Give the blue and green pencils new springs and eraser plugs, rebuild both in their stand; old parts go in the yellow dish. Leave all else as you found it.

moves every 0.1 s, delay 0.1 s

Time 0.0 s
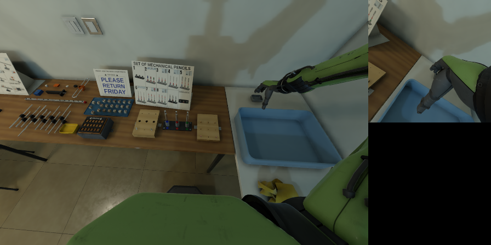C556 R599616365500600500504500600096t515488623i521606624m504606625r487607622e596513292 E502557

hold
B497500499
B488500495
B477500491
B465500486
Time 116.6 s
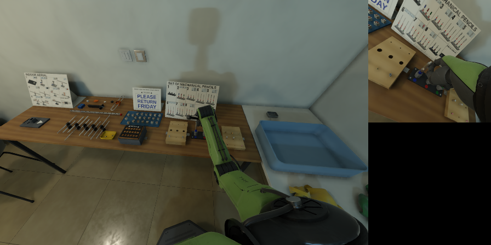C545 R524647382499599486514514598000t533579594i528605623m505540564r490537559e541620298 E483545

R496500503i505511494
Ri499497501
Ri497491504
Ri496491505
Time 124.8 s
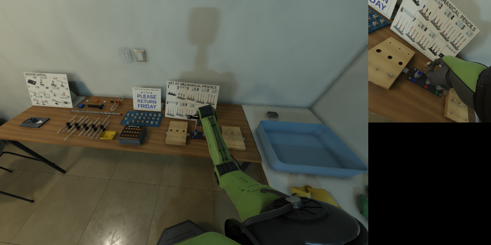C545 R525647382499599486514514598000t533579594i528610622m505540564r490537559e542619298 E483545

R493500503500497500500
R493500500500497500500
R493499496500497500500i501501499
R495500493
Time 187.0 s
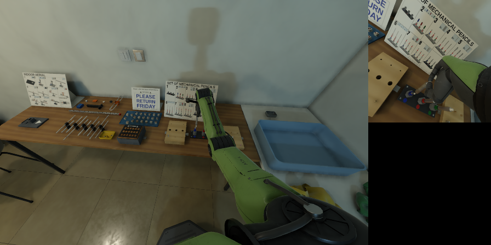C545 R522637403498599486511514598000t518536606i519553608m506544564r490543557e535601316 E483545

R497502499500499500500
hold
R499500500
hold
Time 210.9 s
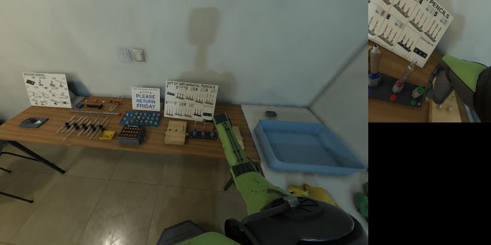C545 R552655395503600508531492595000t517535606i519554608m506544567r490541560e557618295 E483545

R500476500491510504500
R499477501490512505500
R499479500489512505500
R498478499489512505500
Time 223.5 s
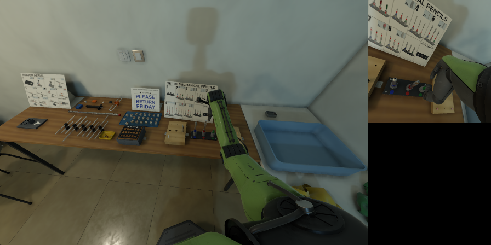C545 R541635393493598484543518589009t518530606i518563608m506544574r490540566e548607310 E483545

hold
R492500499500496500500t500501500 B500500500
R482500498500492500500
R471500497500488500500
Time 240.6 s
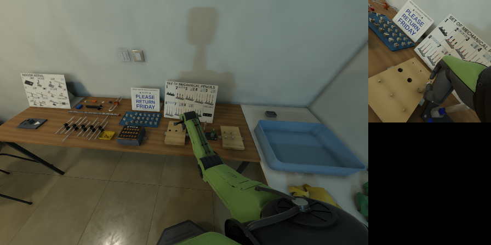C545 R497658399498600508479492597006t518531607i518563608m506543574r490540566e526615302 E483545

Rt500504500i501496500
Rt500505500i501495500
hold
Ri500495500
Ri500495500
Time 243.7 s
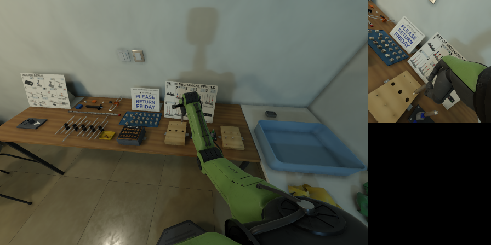C545 R497625399498600509479491597000t518537606i519554608m507544566r490542559e524609307 E483545

R533471497499510500500
R546485498497514500500t501504498r500500499
R551495499495516500500m500500499
R550500500494517500500
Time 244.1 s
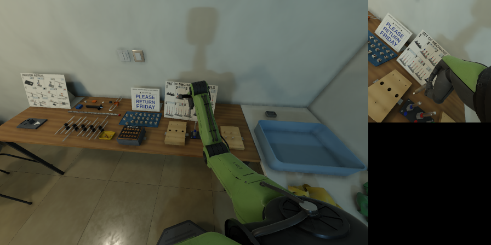C545 R511614398499600506495494600000t518536606i519553608m507544566r490542558e530606311 E483545

R547501500494517500500
R544501500494517500500t500503499i500498499
R543500500494517501500t500502499m500500501r500500501
R542500500495517501500m500500502r500499502
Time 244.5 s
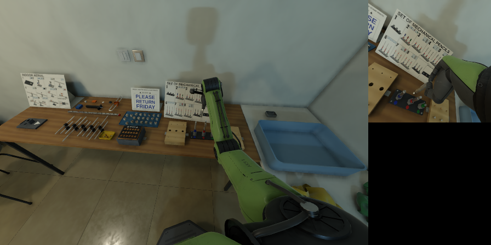C545 R531615398499600497520503598000t518536606i519554608m507544565r490542558e541603314 E483545

R540500500495517501500
R539501499495517501500m500500502
R538502498496518501500
R537507497497518501500
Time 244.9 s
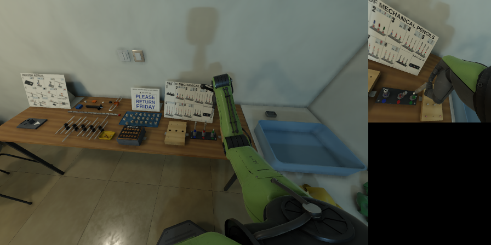C545 R547615398495599491543511589000t518536606i519554608m507544567r490541559e550599316 E483545

R534514496498516501500
R523524497499511501500
R510529499499506500500
R503529499
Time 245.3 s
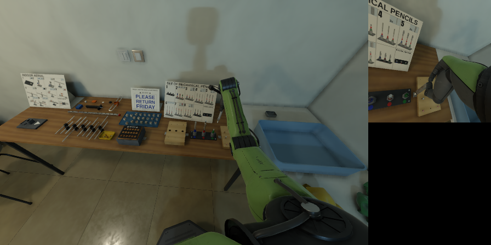C545 R558623397491599489560514579000t518536606i519554608m507544567r490541560e556599315 E483545

R500524499
R500520499
R500516500t500503499
R499512500500499500500i500497498
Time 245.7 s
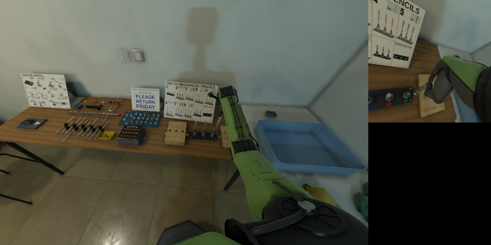C545 R559632397491599489561514578000t518536606i519554608m507544567r490541560e556602312 E483545

R499508500i501497498
Rm500500499
hold
Rr500501499
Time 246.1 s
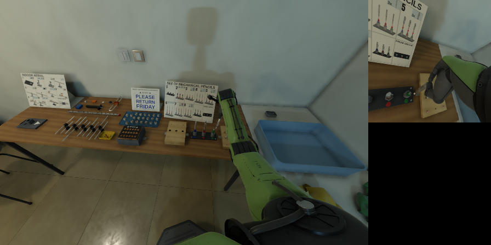C545 R559635397492599488560514579000t518536606i519554608m507544567r490541560e556603311 E483545

Rt501503499
hold
hold
R499500500i500496498m500500499
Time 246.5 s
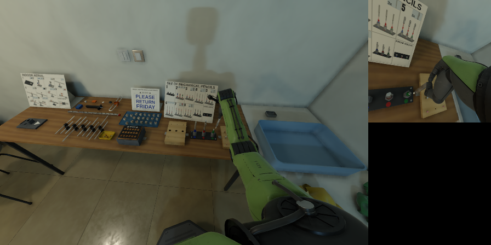C545 R559635397492599489560514579000t518537606i519554608m507544566r490542559e556603311 E483545

R498501500
R497502501501499500500t500504498r500500499
R497502501501498500500
R497502501500497500500
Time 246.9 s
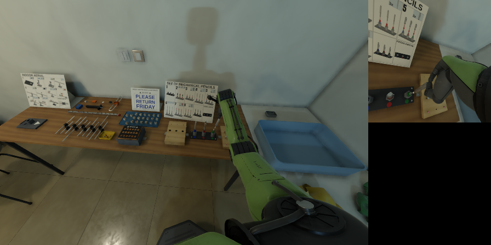C545 R558636397492599489559514579000t518536606i519553608m507544566r490542558e556604311 E483545

R496503501500497500500
R496503501500498500500
R497503501500498500500
R498502501
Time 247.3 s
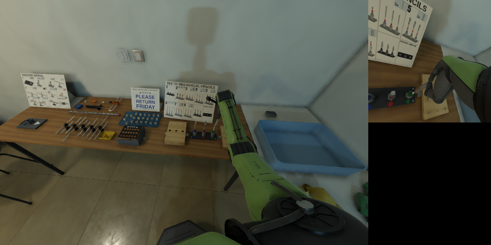C545 R557637397492599489557514581000t518536606i519553608m507544566r490542558e555604311 E483545

R498501501
hold
hold
hold
hold
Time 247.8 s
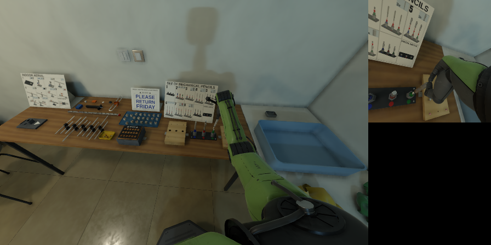C545 R556637398492599489556514582000t518536606i519553608m507544566r490542558e555604311 E483545

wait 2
R501500499
hold
R501500498500501500500
R502500498
R502500499500501500500
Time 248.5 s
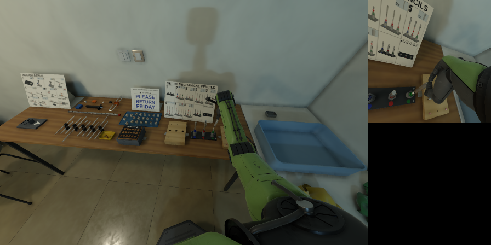C545 R557637397492599489557513581000t518536606i519553608m507544566r490542558e555604311 E483545

R501500499500501500500
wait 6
R500500500
R500501500
hold
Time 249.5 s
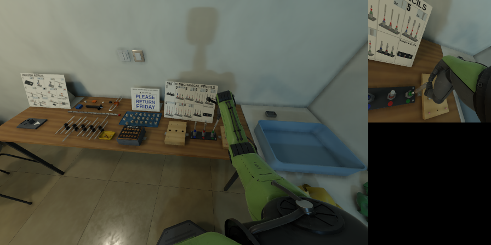C545 R557638397492599489557513581000t518536606i519553608m507544566r490542558e555605310 E483545

R500502500
R500502500
R500502500
R500501500
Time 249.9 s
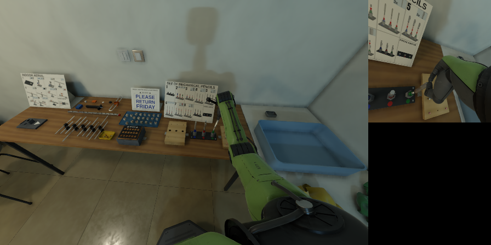C545 R557638397492599489557513581000t518536606i519553608m507544566r490542558e555605310 E483545

R500501500
R499501500501498499500
R497500499502494498500
R495499498503491496500
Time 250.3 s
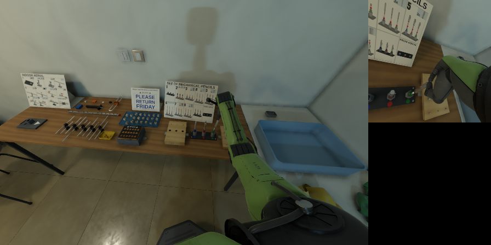C545 R557639397493599489557513581000t518536606i519553608m507544566r490542558e555605310 E483545

R495499498504490496500
R495500497504490496500
R494500497505490495500
R494500496506489495500
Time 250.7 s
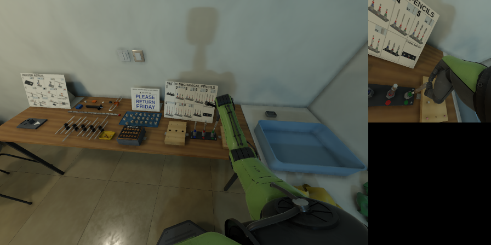C545 R556639396500600494545505589000t518536606i519553608m507544566r490542558e556609307 E483545

R494501495506489495500
R494501495506490495500
R494502496505491496500
R496503497503494497500
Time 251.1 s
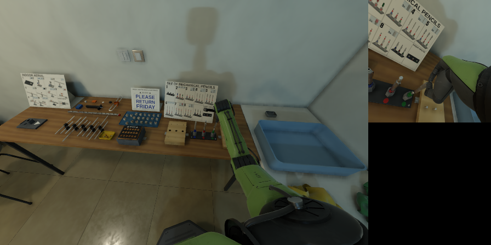C545 R554639395508600503531494595000t518536606i519553608m507544566r490542558e558614301 E483545

R498505499
R499506500500499500500
R499507500
R500506500
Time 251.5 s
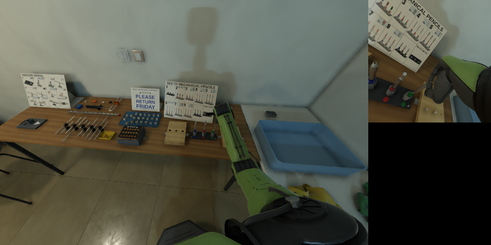C545 R553641394510599507525491596000t518536606i519553608m507544566r490542558e559616298 E483545

R500506500
R500506500500499500500
R500506500
R500505500
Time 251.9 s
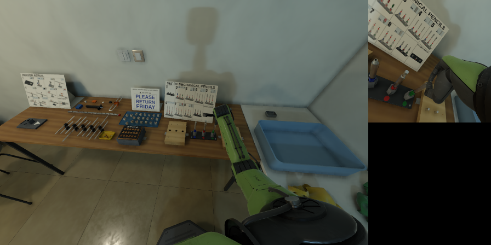C545 R553644394510599506525491596000t518536606i519553608m507544566r490542558e558616298 E483545

R499505500
R499506500
R500506500501499500500
R500504499t500502499i500498499
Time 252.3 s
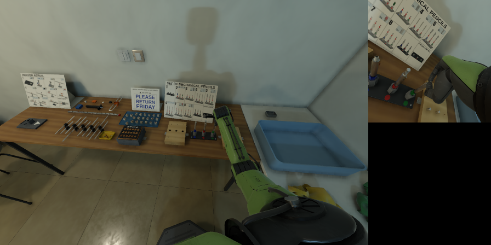C545 R553646394510599506524491597000t518536606i519553608m507544566r490542558e558617297 E483545

R500502499t500500501i500499500
Rt500498500i500502500
Rt500497500i500503500
Rt500495501i499504500
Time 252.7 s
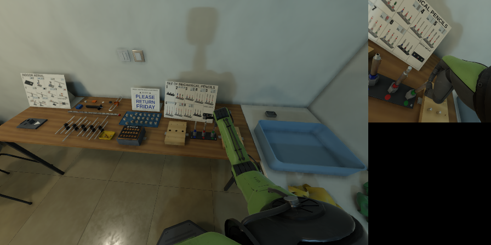C545 R553647394510599507524491597000t518536607i519554608m507544566r490542558e559617296 E483545

R500500500t500493500i499508500m500500502r500499502
Rt500497500m500499505r500499505
Rm499500506r500499506
Rm499500506r500499505
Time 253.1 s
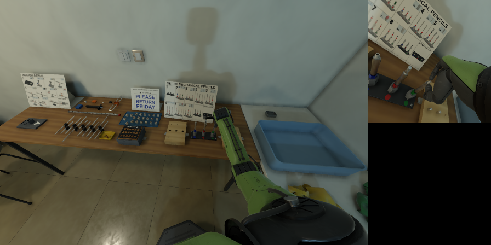C545 R553647394510599507524491597008t518530607i518562608m507544568r490541560e558617296 E483545

Rr500499504
hold
Rm500500501
Rm500500501
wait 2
R500497500
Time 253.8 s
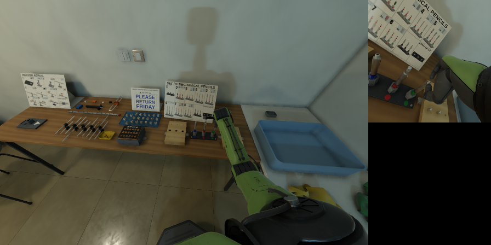C545 R553647394510599507524491597008t518530607i518563608m506543574r490540566e558617296 E483545

R500495500
R499491500500501500500
R499488500
R499483500500501500500
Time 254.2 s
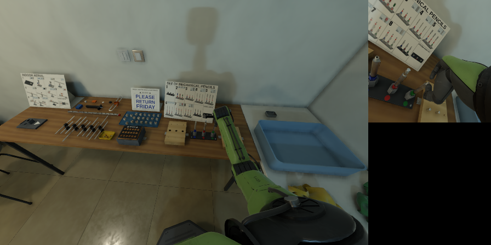C545 R553645394510599507524491597008t518530607i518563608m506543574r490540566e558617297 E483545

R497479499499501500500
R485477497496501502500
R471479494492500504500
R461484492489500507500
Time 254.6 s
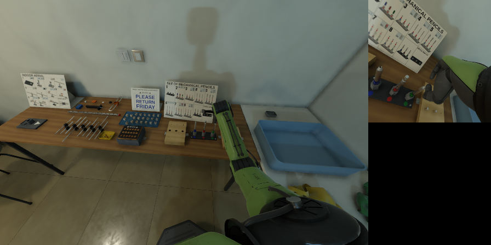C545 R548636393508600503526495597008t518531607i518563608m506543574r490540566e557615300 E483545

R457489491487501508500
R457494490489497506500
R459496489493492504500
R465498490497489502500
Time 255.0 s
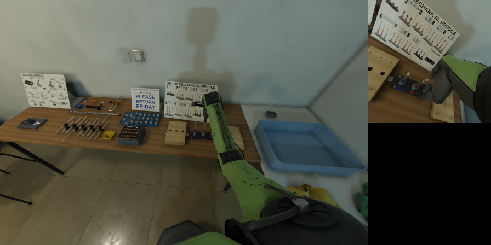C545 R531632388499599488522512597008t518531607i518563608m506543574r490540566e545612306 E483545

R471499492499489501500
R478501493500491500500
R483501495500493500500
R490500498500496500500
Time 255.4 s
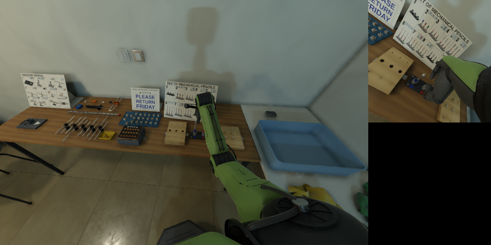C545 R520632385500599486508514599008t518531607i518563608m506543574r490540566e538613305 E483545

hold
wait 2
Rt503501501i499503501m500500501
Rt524513502i498520508m500500514r500499507
Rt541531495i498549507m498529546r498508533
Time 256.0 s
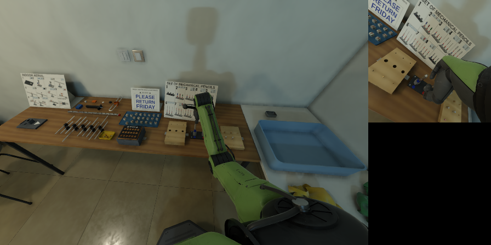C545 R518632385500599486506514599008t518531607i518564608m506543574r490540566e536613305 E483545

Rt544548482i505567494m496582545r495549553
Rt524555470i510558482m499602517r492593533
Rt498548469i509533481m501580488r493592504
Ri506512490r498558482
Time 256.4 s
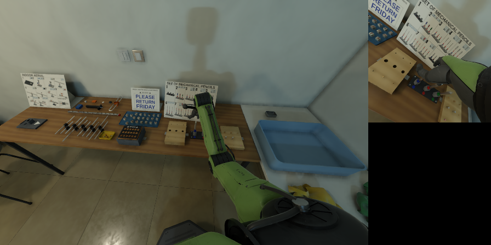C545 R518632385500599486506514599032t568574594i520630608m503613626r484582620e536613305 E483545

Rt490512492i503502499m501508494r500518488
Rt496499504i503493507m500476514r501494504
Rt495489512i503483514m500420512r504447517
Rt487482517i503479516m501396473r507406491
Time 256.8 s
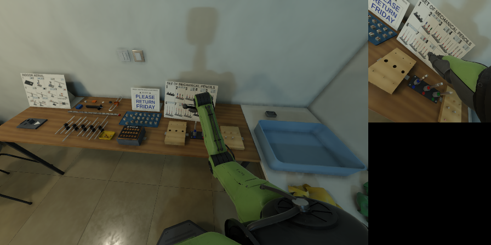C545 R518632385500599486506514599024t557602576i527641601m505643612r482637605e536613305 E483545

Rt478480514i501478514m501420445r507412453
Ri500485509m501467447r505450443
Ri499489506
Rt496497502
